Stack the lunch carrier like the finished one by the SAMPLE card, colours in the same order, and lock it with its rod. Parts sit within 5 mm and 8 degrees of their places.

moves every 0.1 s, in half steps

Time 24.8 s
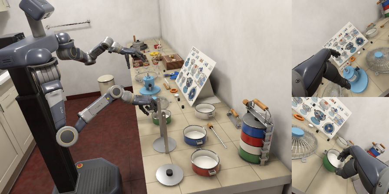C527 R490651494531595506594469517028t515525625i523568626m506569625r490540566l479539559e395636435 L472611590534594497406534508096t515512623i523394624m506394625r490460566l479461560e377606642

R498556500500502498500e474516514
R498550500t500503499i500498499m500499500e478512512
R498536500500500500500t500501500i500499500m500498500
R498522500
R498510498
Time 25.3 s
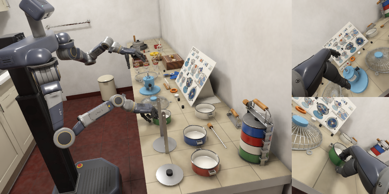C527 R490663494531595506594469516018t515531625i523563626m506564625r490540566l479539559e390639438 L472611590534594497406534508096t515512623i523394624m506394625r490460566l479461560e377606642

R498502498
hold
Rt500499500
Rt501508500i498496500m498496501
Rt502516496i498491497m498491496
Rt502516496i498491497
Rt503517495i499491497m500492496
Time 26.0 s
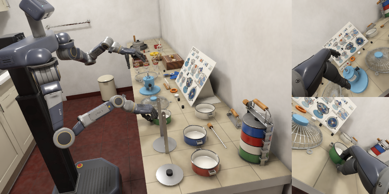C527 R490664494531595506594469516002t516540623i522557624m504558623r490540566l479539559e390639438 L472611590534594497406534508096t515512623i523394624m506394625r490460566l479461560e377606642

Rt502517494i499491497m501492496
Rt502519492
hold
hold
Rm500492495
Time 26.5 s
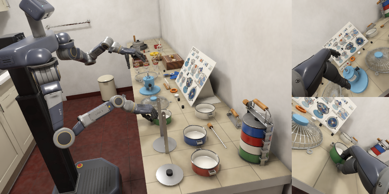C527 R490664494531595506594469516000t517542623i521557624m505558623r490540566l479539559e390639438 L472611590534594497406534508096t515512623i523394624m506394625r490460566l479461560e377606642

hold
hold
R498472500
R498442498
R498418498
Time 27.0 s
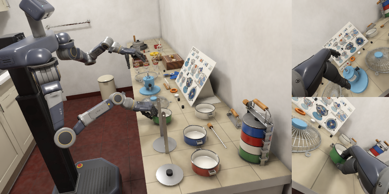C527 R490658494531595506594469516000t517543623i521558625m504558623r490540566l479539559e392638437 L472611590534594497406534508096t515512623i523394624m506394625r490460566l479461560e377606642

R498406498e550472477
R498400496e558464473
R498400494e560460475
R498400490e558458477
R500400486500500498500e558452477
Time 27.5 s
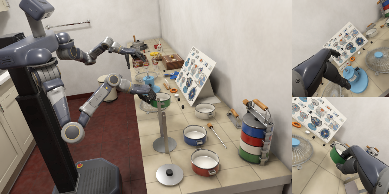C527 R490631492531595506594469516000t517543623i521558625m504558623r490540566l479539559e407628430 L472611590534594497406534508096t515512623i523394624m506394625r490460566l479461560e377606642

R500402482e552450475
R498404476e546448477
R498408466500498498500e534448474
R499414456500498496500e520454470
R501432436e496468466
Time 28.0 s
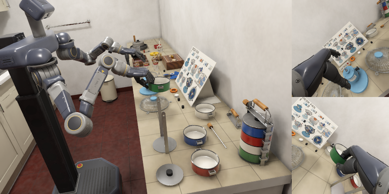C527 R491606484532594506593467517000t517543623i521558625m504558623r490540566l479539559e418614423 L472611590534594497406534508096t515512623i523394624m506394625r490460566l479461560e377606642

R501452420502498496500e467486462
R499474408502498494500
R499490402500498494500
R499496400500498494500
R495496402500498494500
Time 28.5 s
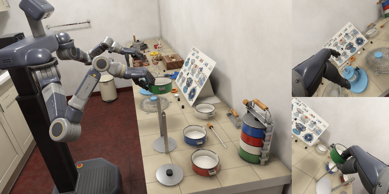C527 R491599459536593507591463519000t517543623i521558625m504558623r490540566l479539559e405615416 L472611590534594497406534508096t515512623i523394624m506394625r490460566l479461560e377606642

R491500408500498494500e446514487
R489506418500498494500e452514493
R491522450e464522506
R496532482e478526514
R498524498e490518512
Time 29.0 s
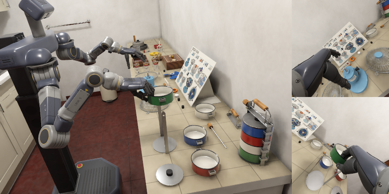C527 R490603442539592508590460520000t517543623i521558625m504557623r490540566l479539559e394620415 L472611590534594497406534508096t515512623i523394624m506394625r490460566l479461560e377606642

Re496506504
R498498502
hold
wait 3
R498498502
hold
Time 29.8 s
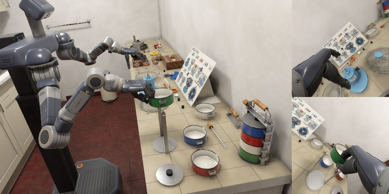C527 R490605442539592508590461520000t517543623i521558625m504557623r490540566l479539559e393621416 L472611590534594497406534508096t515512623i523394624m506394625r490460566l479461560e377606642

R496498502
hold
hold
R496504500504496500500
R494512498508494500500
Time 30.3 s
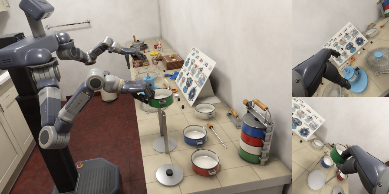C527 R490606442538592510589460521000t517543623i521558625m504557623r490540566l479539559e393622416 L472611590534594497406534508096t515512623i523394624m506394625r490460566l479461560e377606642

R494524498506494500500
R496534500504496500500
R496542500
R496546500
R498550500
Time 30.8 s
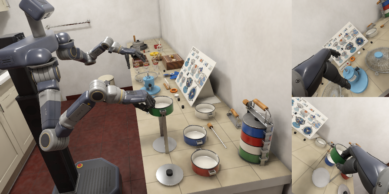C527 R489617442538592514589460522000t517543623i521558625m504557623r490540566l479539559e388629422 L472611590534594497406534508096t515512623i523394624m506394625r490460566l479461560e377606642

R498556500e478526528
R498570500e472532536
R498584500e471538548
R498590500
R496592500
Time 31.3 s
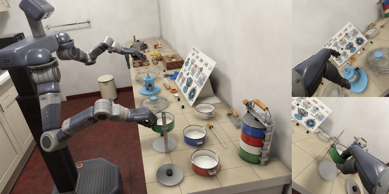C527 R490640442538592514589460522000t517543623i521558625m504557623r490540566l479539559e380638434 L472611590534594497406534508096t515512623i523394624m506394625r490460566l479461560e377606642

R496592502
R498588500
R498574500
R498558500e490506520
R498540500e494502510
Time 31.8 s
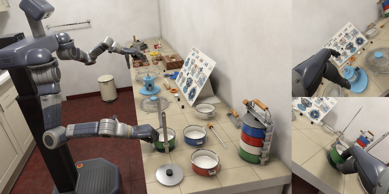C527 R489661442538592514589460522000t517543623i521558625m504557623r490540566l479539559e376644446 L472611590534594497406534508096t515512623i523394624m506394625r490460566l479461560e377606642

R496526498
R496512500
R498502500
hold
hold
Rt500509497i500495498m500496498
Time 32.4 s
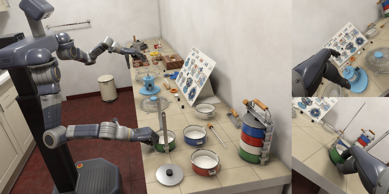C527 R489663442538592513589460522000t517543623i521558625m504557623r490540566l479539559e375644448 L472611590534594497406534508096t515512623i523394624m506394625r490460566l479461560e377606642

Rt499500500i500499500m500499500
Rt500498500i500501500m500501500
Rt500497500i500502500m500503500
Ri500502500
hold
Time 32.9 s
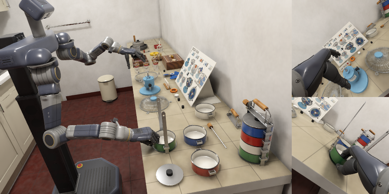C527 R489663442538592514589460522006t517540623i521561625m504561623r490540566l479539559e375644448 L472611590534594497406534508096t515512623i523394624m506394625r490460566l479461560e377606642

Rm500499500
Rt500496500i500499500m500497500
Rt499494501i501500500m501499501
Rt499494501m502501502
Ri501501500
Rt499498500i501501500m501502501
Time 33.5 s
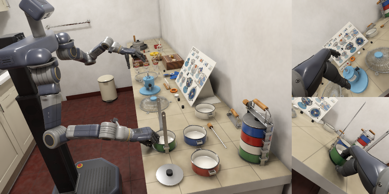C527 R489663442538592514589460522012t516533624i523562625m506561625r490540566l479539559e375644448 L472611590534594497406534508096t515512623i523394624m506394625r490460566l479461560e377606642

Rt499498500
hold
Rm500501500
hold
R498500498
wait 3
R498470500t500493500i501507500m500507500
R498438500
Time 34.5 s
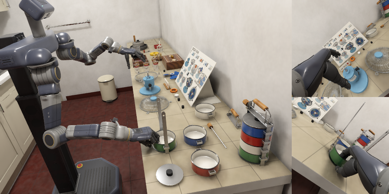C527 R489661442538592514589460522018t515530624i523563625m506564625r490540566l479539559e375644447 L472611590534594497406534508096t515512623i523394624m506394625r490460566l479461560e377606642

R498416500
R500404500i500502500
R502400502e525470436
R504398504
R508398506
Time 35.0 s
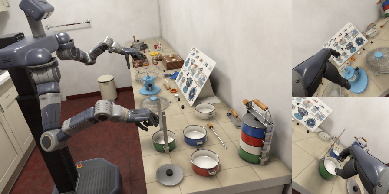C527 R490635442538592513589460522029t515525624i524569625m506569625r490540566l479539559e381637433 L472611590534594497406534508096t515512623i523394624m506394625r490460566l479461560e377606642

R512400508
R518402514500502500500
R528404518e561438445
R542414525500502500500e569432455
R554428533500502500500e578436473
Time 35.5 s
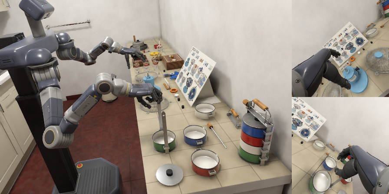C527 R497609447537592513590461521029t515525624i524569625m506569625r490540566l479539559e398622418 L472611590534594497406534508096t515512623i523394624m506394625r490460566l479461560e377606642

R567454543498504500500e580450493
R579478549498504498500e576462511
R583504551500504498500e568476523
R581522551500506498500e558486531
R577532551498506498500
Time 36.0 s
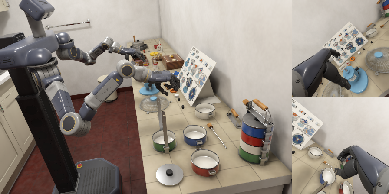C527 R519605460538592511590461517029t515525624i524569625m506569625r490540566l479539559e418611421 L472611590534594497406534508096t515512623i523394624m506394625r490460566l479461560e377606642

R575538553498504498500
R573540555498504498500
R569542557498506498500
R563546561498506500500
R557552565498504500500
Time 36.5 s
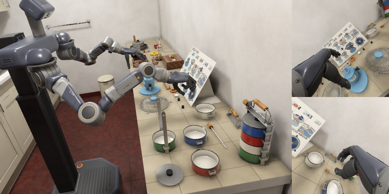C527 R539616476538592508591462514029t515525624i524569625m506569625r490540566l479539559e432609434 L472611590534594497406534508096t515512623i523394624m506394625r490460566l479461560e377606642

R549554567498504498500e537496556
R541558569498506498500e531498556
R533566568
R527574562498504498500
R519584546
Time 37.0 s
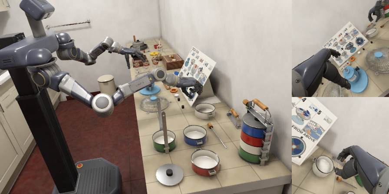C527 R551633495538592505592461511029t515525624i524569625m506569625r490540566l479539559e440609450 L472611590534594497406534508096t515512623i523394624m506394625r490460566l479461560e377606642

R510586530500502500500
R502574512
R498552502
R498528498
R498508498
